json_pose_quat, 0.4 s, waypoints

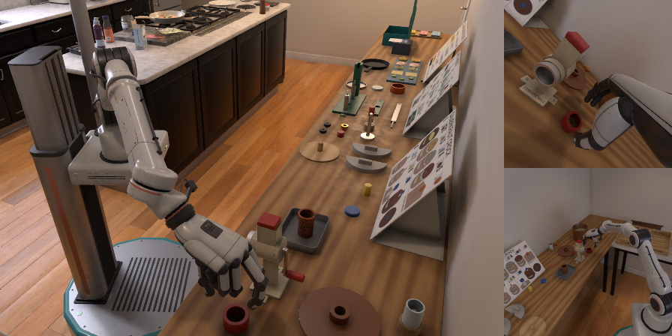R 502 -685 94, 10 -19 -98, 93 -33 16, 83, tips 21 14 177, 34 118 179, 9 119 178, -14 57 94, -30 55 84. Base. Camera 564 -1288 789, -2 85 -53, 100 3 0
{"arm": {"position": [0.502, -0.685, 0.094], "rotation": [0.105, 0.815, 0.570, -0.014], "gripper": 0.083, "thumb": [0.021, 0.014, 0.177], "index": [0.034, 0.118, 0.179], "middle": [0.009, 0.119, 0.178], "ring": [-0.014, 0.057, 0.094], "little": [-0.030, 0.055, 0.084]}, "base": [0.000, 0.000, 0.000]}

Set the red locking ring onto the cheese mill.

{"arm": {"position": [0.512, -0.693, 0.079], "rotation": [0.006, 0.862, 0.507, 0.001], "index": [0.034, 0.119, 0.179], "little": [-0.031, 0.056, 0.084]}}
